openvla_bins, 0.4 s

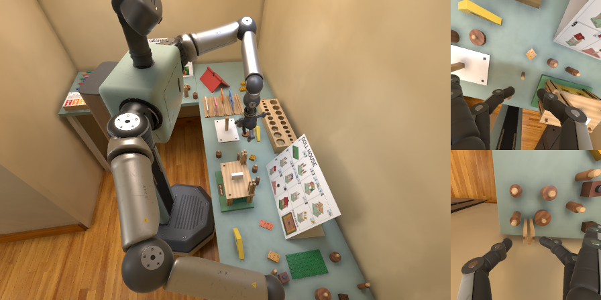R 99 548 721, 0 70 71, 95 -21 21, 46, tips 0 -33 145, 23 100 131, 0 31 146, -23 101 130. L 114 -76 1132, -1 63 77, 35 73 -59, 37, tips 0 28 145, 23 -103 129, 0 -27 147, -23 -102 129. Base. Camera 1035, 2 -63 -78

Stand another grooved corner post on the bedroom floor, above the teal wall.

135 137 123 127 136 135 93 128 128 128 128 128 128 128 128 128 128 128 128 129 125 138 128 126 127 77 128 128 128 128 128 128 128 128 128 128 128 128 128 128 128
